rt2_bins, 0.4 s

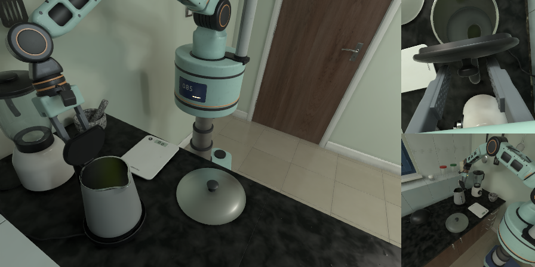R 740 27 282, 0 34 -94, 100 1 0, 44. Camera 991 485 662, -72 -36 -60, -50 86 8

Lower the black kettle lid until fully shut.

0 128 129 128 128 128 128 198
